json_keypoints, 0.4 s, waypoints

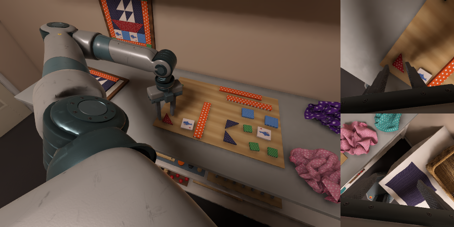R 452 -365 274, 0 0 -100, -32 -95 0, 128. L 349 417 54, -1 0 -100, 97 -23 -1, 52. Base. Head 52 50. Camera 101 61 581, 39 51 -77, 79 -61 0
{"right": {"points": [451.8, -365.6, 394.1, 476.0, -295.4, 274.2, 428.0, -435.4, 274.0]}, "left": {"points": [349.9, 416.4, 173.7, 383.9, 408.3, 53.5, 314.3, 424.9, 54.0]}, "base": [0.0, 0.0, 0.000], "head": [0.911, 0.873]}

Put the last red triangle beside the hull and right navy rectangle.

{"right": {"points": [451.9, -365.4, 394.1, 476.2, -295.2, 274.2, 428.2, -435.2, 273.9]}, "left": {"points": [350.1, 417.3, 146.7, 383.7, 408.4, 26.3, 314.3, 426.2, 27.0]}, "base": [0.0, -0.1, 0.000], "head": [0.910, 0.873]}
